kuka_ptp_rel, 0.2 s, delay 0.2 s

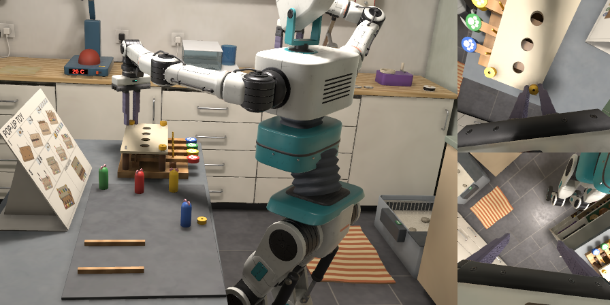R joints -9 117 35 108 -56 102 -148, 346 -371 312, 0 0 -100, 0 100 0, 128. L joints 91 11 -88 37 -91 92 -168, 636 167 109, 0 0 -100, 24 97 0, 23. Torso joints 344. Base. Camera -763 1410 693, 57 -75 -35, -78 -63 7

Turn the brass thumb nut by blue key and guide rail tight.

R: PTP_REL {A1 -0.09, A2 0.09, A3 0.02, A4 -0.05, A5 0.03, A6 -0.06, A7 -0.01}
L: PTP_REL {A1 -0.07, A2 -0.26, A3 0.02, A4 -0.60, A5 0.00, A6 -0.04, A7 0.57}
L: GRIP(39.0)
